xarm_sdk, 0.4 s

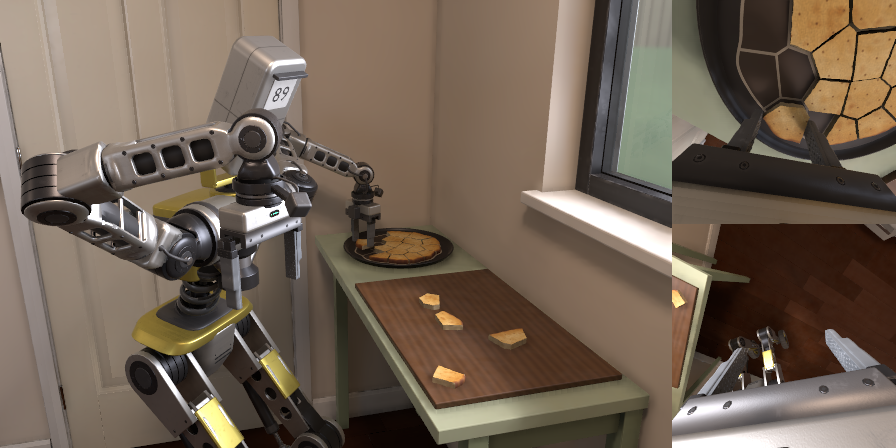R 357 -345 317, 0 0 -100, -13 -99 0, 110. L 52 594 40, 0 0 -100, 92 -39 0, 59. Base. Camera 815 -973 650, -46 84 -31, 88 47 -2
right.set_servo_cartesian([357.4, -345.1, 317.3, -179.8, 0.2, -7.2])
right.set_gripper_position(850)
left.set_servo_cartesian([51.6, 593.6, 39.6, 179.9, 0.0, 66.8])
left.set_gripper_position(455)
base.move(0.0, 0.0, 0.0)

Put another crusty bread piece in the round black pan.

right.set_servo_cartesian([357.5, -345.0, 317.3, -179.9, 0.2, -7.2])
left.set_servo_cartesian([52.2, 593.1, 24.3, 180.1, 0.0, 67.0])
left.set_gripper_position(440)
